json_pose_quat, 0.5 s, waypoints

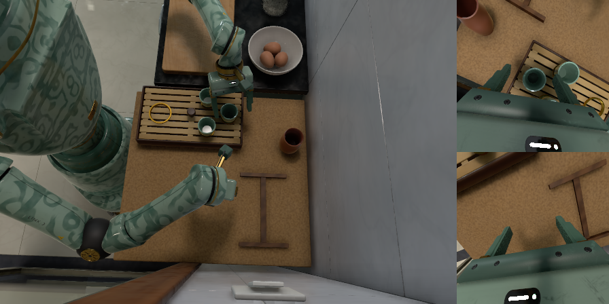R 551 -144 98, 5 19 -98, 100 2 5, 90. L 549 85 104, 20 -40 -89, -90 -43 -1, 86. Base. Camera 585 -301 914, -2 31 -95, 98 22 4
{"right": {"position": [0.551, -0.144, 0.098], "rotation": [0.048, -0.694, -0.713, -0.083], "gripper": 0.090}, "left": {"position": [0.549, 0.085, 0.104], "rotation": [0.121, 0.823, -0.519, 0.197], "gripper": 0.086}, "base": [0.000, 0.000, 0.000]}

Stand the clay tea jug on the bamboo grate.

{"left": {"position": [0.713, 0.073, 0.091], "rotation": [0.085, 0.912, -0.271, 0.295]}}
